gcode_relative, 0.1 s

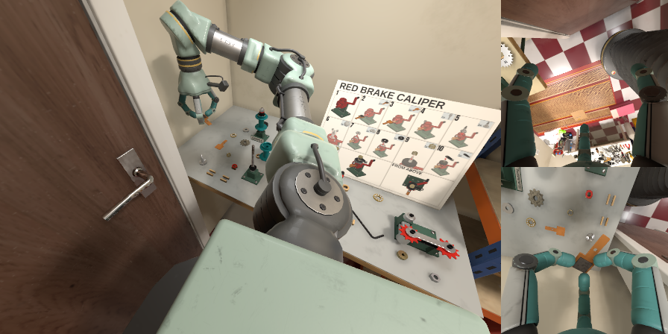R 394 -506 185, 0 0 -100, 43 90 0, 30, tips 0 -23 132, 20 11 132, -19 10 133. L 327 358 243, 0 0 -100, 0 -100 0, 142, tips 0 82 147, 71 -41 147, -71 -41 147. Base. Head -68 46. Camera 54 -76 504, 26 -65 -72, -93 -37 0

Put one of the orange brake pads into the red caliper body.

T1 G91 G1 X1.2 Y-0.4 Z-0.6 A0.0 B0.0 C0.0 S14.5
T2 G91 G1 X1.2 Y-0.4 Z-0.2
M100 (base) -4.9 1.4 -0.2
